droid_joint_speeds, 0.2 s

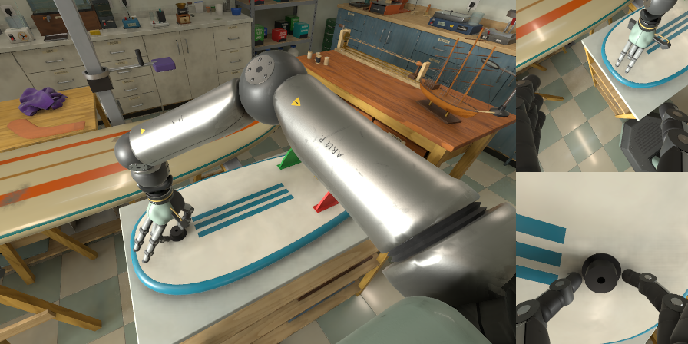R joints 103 0 -128 75 -57 22 56, 580 -9 57, 0 -1 -100, -37 93 -1, 44, tips 0 -32 145, 23 103 129, 0 30 146, -23 103 129. L joints 10 105 27 144 -62 18 -146, 431 253 369, 53 -34 -78, -59 -80 -5, 126, tips 0 76 145, 23 -74 147, 0 -74 147, -23 -74 147. Torso joints 762. Base. Head -27 43. Camera 128 -34 653, 65 -33 -69, -45 -89 0

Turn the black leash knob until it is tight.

[-0.01, -0.02, -0.02, -0.05, 0.02, 0.05, -2.09, 0.64, 0.000, 0.000, 0.000, 0.000, 0.000, 0.000, 0.000, 0.000, 0.000, 0.000, 0.000, 0.000, 0.00, -0.02, -0.01, 0.01, -0.01, -0.01, -0.01, 0.00, 0.000, 0.000, 0.000, 0.000, 0.000, 0.000, 0.000, 0.000, 0.000, 0.000, 0.000, 0.000, 0.005, 0.000, 0.000, 0.00, 0.00, 0.00]
